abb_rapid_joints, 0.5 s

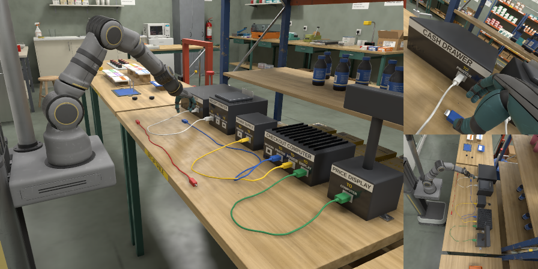R joints -6 29 21 102 129 -12 -109, 551 234 61, 4 29 -96, 100 3 5, 41, tips 13 13 104, 18 66 105, 3 66 105. Torso joints 513. Base. Camera 21 -996 444, 42 84 -35, 89 -45 0
MoveAbsJ [-6.1,28.6,20.7,101.8,129.3,-11.9,-109.1], vmax, fine, tool0;
g_MoveTo 40.8;
Set_thumb [12.7,12.6,104.3];
Set_index [17.6,65.8,105.1];
Set_middle [3.4,66.2,105.1];
Set_torso [512.6];
Set_base [0.0,0.0,0.0];

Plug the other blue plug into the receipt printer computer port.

MoveAbsJ [-15.0,32.3,8.0,102.8,123.0,-4.1,-100.5], vmax, fine, tool0;
g_MoveTo 25.0;
Set_thumb [12.8,20.7,104.4];
Set_index [17.6,57.3,105.1];
Set_middle [3.5,56.7,105.1];
